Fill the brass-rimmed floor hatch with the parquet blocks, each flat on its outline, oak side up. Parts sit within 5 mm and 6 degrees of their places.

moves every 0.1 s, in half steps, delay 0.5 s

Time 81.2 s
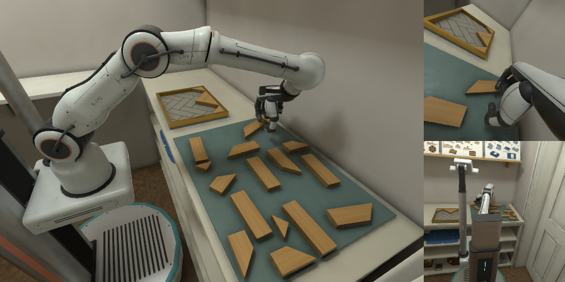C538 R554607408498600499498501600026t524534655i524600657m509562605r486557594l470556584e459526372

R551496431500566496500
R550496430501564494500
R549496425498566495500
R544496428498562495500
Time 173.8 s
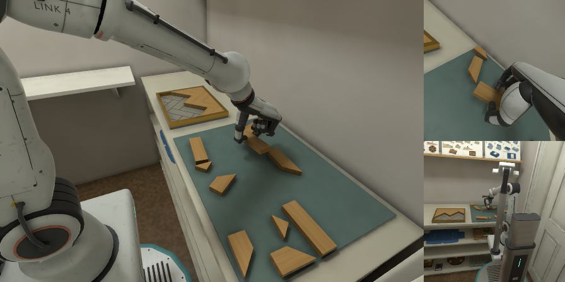C538 R530603395499600499583501556022t524537655i524595657m509564590r486561580l469560573e432496315

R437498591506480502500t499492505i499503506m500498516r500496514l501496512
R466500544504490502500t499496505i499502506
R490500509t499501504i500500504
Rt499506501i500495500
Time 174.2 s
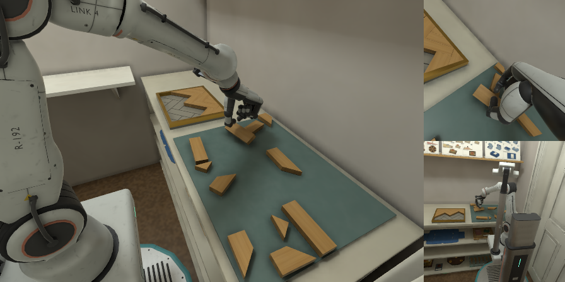C538 R517603423499600500570501571000t525552650i526581651m509564589r486561580l469560573e435498323

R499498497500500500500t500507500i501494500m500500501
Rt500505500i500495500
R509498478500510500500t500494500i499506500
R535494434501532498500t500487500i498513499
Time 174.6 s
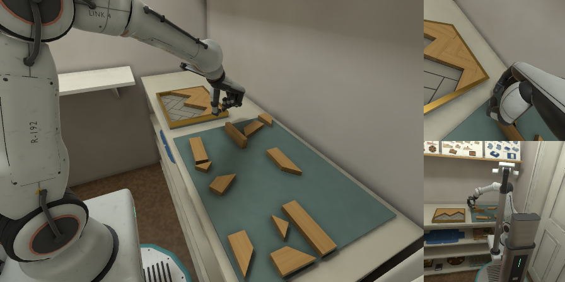C538 R509603435498600500564501577003t525548654i526583657m509562604r486557592l469556583e435499328

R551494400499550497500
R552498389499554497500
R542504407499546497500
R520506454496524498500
